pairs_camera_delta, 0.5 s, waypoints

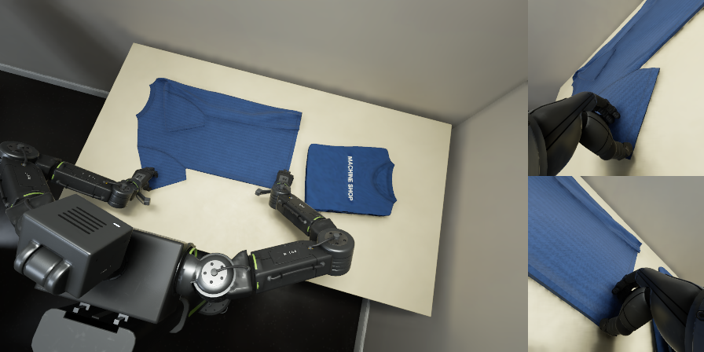R 63 27 1180, -3 27 96, 27 -92 26, 42, tips 13 12 105, 18 67 105, 3 66 105, -11 68 102, -23 69 92. L -448 24 1166, -3 27 96, -27 93 -26, 42, tips 13 -12 104, 18 -66 105, 3 -67 105, -11 -68 103, -23 -69 92. Base. Camera 1156, 3 -27 -96

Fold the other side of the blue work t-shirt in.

R: position x=+1 y=-2 z=+4 rotation rx=+0.0 ry=+0.1 rz=+0.0 grip=-27 thumb thumb_x=+2 thumb_y=+22 thumb_z=-5 index index_x=+0 index_y=-12 index_z=-2 middle middle_x=+0 middle_y=-7 middle_z=-1 ring ring_x=+0 ring_y=-7 ring_z=+0 little little_x=+0 little_y=-6 little_z=+0 | L: position x=+0 y=-2 z=+3 grip=-26 thumb thumb_x=+2 thumb_y=-22 thumb_z=-5 index index_x=+0 index_y=+12 index_z=-2 middle middle_x=+0 middle_y=+6 middle_z=-1 ring ring_x=+0 ring_y=+7 ring_z=+0 little little_x=+0 little_y=+6 little_z=+0 | base forward=+0 left=+0 turn_left=+0.0
